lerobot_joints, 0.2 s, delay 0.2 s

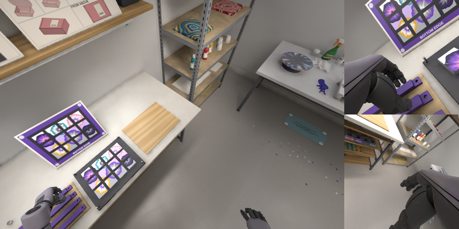R joints -50 14 133 0 -47 0, 214 -319 182, 0 -16 -99, 98 18 -3, 96, tips 15 -12 123, 26 105 124, 5 106 125, -16 106 122, -40 102 103. L joints -52 44 90 -20 -36 113, 146 594 87, 0 0 -100, -50 -87 0, 34, tips 15 -23 124, 23 -71 126, 5 -71 125, -11 -40 66, -27 -38 60. Torso joints 787. Base. Camera 228 14 956, 52 11 -85, 21 -98 0
{"right_j1.pos": -50.0, "right_j2.pos": 13.7, "right_j3.pos": 132.9, "right_j4.pos": -0.3, "right_j5.pos": -46.8, "right_j6.pos": 0.0, "right_grip.pos": 100, "right_thumb_x.pos": 15.1, "right_thumb_y.pos": -12.1, "right_thumb_z.pos": 123.1, "right_index_x.pos": 25.9, "right_index_y.pos": 105.4, "right_index_z.pos": 124.4, "right_middle_x.pos": 5.0, "right_middle_y.pos": 106.4, "right_middle_z.pos": 125.3, "right_ring_x.pos": -16.1, "right_ring_y.pos": 106.2, "right_ring_z.pos": 121.7, "right_little_x.pos": -39.7, "right_little_y.pos": 102.0, "right_little_z.pos": 103.2, "left_j1.pos": -52.3, "left_j2.pos": 44.3, "left_j3.pos": 90.2, "left_j4.pos": -19.9, "left_j5.pos": -35.7, "left_j6.pos": 113.4, "left_grip.pos": 35, "left_thumb_x.pos": 14.9, "left_thumb_y.pos": -22.6, "left_thumb_z.pos": 124.3, "left_index_x.pos": 22.6, "left_index_y.pos": -70.8, "left_index_z.pos": 125.6, "left_middle_x.pos": 5.0, "left_middle_y.pos": -71.4, "left_middle_z.pos": 124.9, "left_ring_x.pos": -11.3, "left_ring_y.pos": -39.9, "left_ring_z.pos": 65.9, "left_little_x.pos": -27.1, "left_little_y.pos": -37.9, "left_little_z.pos": 59.5, "t1.pos": 786.8, "forward.pos": 0.0, "left.pos": 0.0, "turn_left.pos": 0.0}

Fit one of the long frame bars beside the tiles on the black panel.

{"right_j1.pos": -49.9, "right_j2.pos": 13.8, "right_j3.pos": 132.9, "right_j4.pos": -0.3, "right_j5.pos": -46.8, "right_j6.pos": 0.0, "right_grip.pos": 100, "right_thumb_x.pos": 15.0, "right_thumb_y.pos": -12.0, "right_thumb_z.pos": 123.1, "right_index_x.pos": 25.9, "right_index_y.pos": 105.4, "right_index_z.pos": 124.4, "right_middle_x.pos": 5.0, "right_middle_y.pos": 106.3, "right_middle_z.pos": 125.3, "right_ring_x.pos": -16.1, "right_ring_y.pos": 106.2, "right_ring_z.pos": 121.8, "right_little_x.pos": -39.7, "right_little_y.pos": 102.0, "right_little_z.pos": 103.2, "left_j1.pos": -52.2, "left_j2.pos": 44.3, "left_j3.pos": 90.2, "left_j4.pos": -19.8, "left_j5.pos": -35.8, "left_j6.pos": 113.3, "left_grip.pos": 35, "left_thumb_x.pos": 15.0, "left_thumb_y.pos": -22.1, "left_thumb_z.pos": 124.3, "left_index_x.pos": 22.5, "left_index_y.pos": -70.9, "left_index_z.pos": 125.8, "left_middle_x.pos": 5.0, "left_middle_y.pos": -71.6, "left_middle_z.pos": 124.9, "left_ring_x.pos": -11.3, "left_ring_y.pos": -39.9, "left_ring_z.pos": 66.0, "left_little_x.pos": -27.0, "left_little_y.pos": -37.6, "left_little_z.pos": 60.3, "t1.pos": 786.8, "forward.pos": -57.7, "left.pos": 71.5, "turn_left.pos": -0.1}
